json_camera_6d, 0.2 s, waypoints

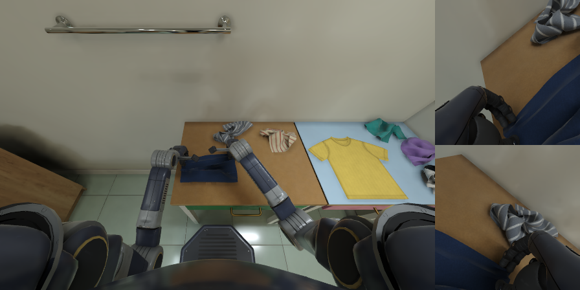R 64 50 753, -2 59 81, 0 -81 59, 18, tips 15 30 124, 23 63 125, 7 63 126, -10 40 66, -21 39 59. L -166 82 732, 2 59 81, 0 81 -59, 18, tips 15 -30 124, 24 -64 125, 6 -63 125, -10 -40 66, -21 -39 59. Base. Head 0 54. Camera 1447, 0 -58 -82
{"right": {"position": [0.064, 0.050, 0.753], "rotation": [-1.000, -0.010, -0.014, 0.000, -0.809, 0.588], "gripper": 0.018, "thumb": [0.015, 0.030, 0.124], "index": [0.023, 0.063, 0.125], "middle": [0.007, 0.063, 0.126], "ring": [-0.010, 0.040, 0.066], "little": [-0.021, 0.039, 0.059]}, "left": {"position": [-0.166, 0.082, 0.732], "rotation": [1.000, -0.014, -0.013, 0.004, 0.805, -0.593], "gripper": 0.018, "thumb": [0.015, -0.030, 0.124], "index": [0.024, -0.064, 0.125], "middle": [0.006, -0.063, 0.125], "ring": [-0.010, -0.040, 0.066], "little": [-0.021, -0.039, 0.059]}, "base": [0.000, 0.000, 0.000], "head": [0.002, 0.951]}

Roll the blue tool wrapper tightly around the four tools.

{"right": {"position": [0.064, 0.054, 0.760], "rotation": [-1.000, -0.009, -0.014, -0.001, -0.812, 0.583], "gripper": 0.018, "thumb": [0.015, 0.030, 0.124], "index": [0.023, 0.063, 0.125], "middle": [0.007, 0.064, 0.125], "ring": [-0.010, 0.040, 0.066], "little": [-0.021, 0.039, 0.059]}, "left": {"position": [-0.166, 0.086, 0.738], "rotation": [1.000, -0.014, -0.012, 0.004, 0.809, -0.588], "gripper": 0.019, "thumb": [0.015, -0.030, 0.124], "index": [0.024, -0.063, 0.125], "middle": [0.006, -0.063, 0.125], "ring": [-0.010, -0.041, 0.066], "little": [-0.021, -0.040, 0.058]}, "base": [0.000, 0.000, 0.000], "head": [-0.001, 0.951]}
